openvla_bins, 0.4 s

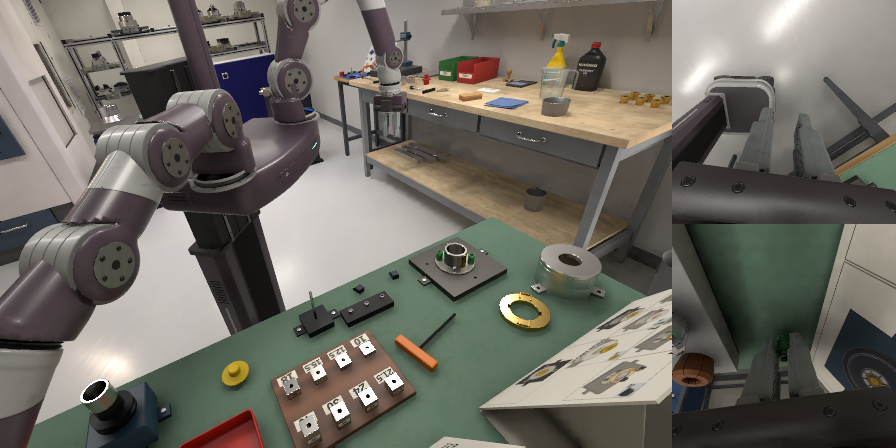R -379 495 329, -24 93 29, 61 37 -70, 14. L 182 -303 1090, 11 83 54, 89 16 -43, 24. Base. Camera 1420, -12 -83 -54

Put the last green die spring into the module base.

130 115 121 129 123 124 22 128 128 128 128 128 128 65 128 128 128
